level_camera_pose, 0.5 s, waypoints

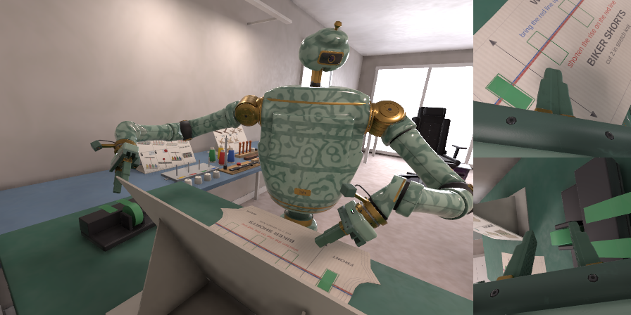R -333 267 643, 21 62 -75, -64 67 38, 43. L 228 337 506, -68 71 19, 26 0 97, 0. Base. Camera 404, 1 25 97, 100 -5 0
R417567411521562425436567538043 L557584376432571519526500597000 B500500500

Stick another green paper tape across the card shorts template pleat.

R400577422514570430431558544043
